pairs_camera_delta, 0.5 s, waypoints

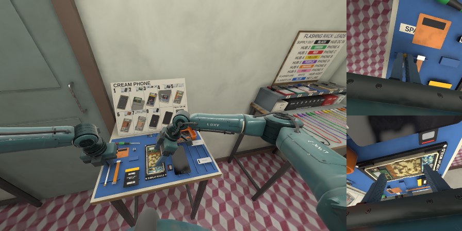R -70 176 520, -49 77 41, 20 56 -80, 78. L -279 209 505, -3 71 70, 98 -12 17, 8. Base. Camera 481, 0 -82 -58

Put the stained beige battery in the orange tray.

R: position x=+0 y=+11 z=+8 rotation rx=+0.5 ry=+0.0 rz=+0.0 | L: position x=+3 y=-11 z=-9 rotation rx=+0.3 ry=+0.8 rz=+0.6 grip=+10
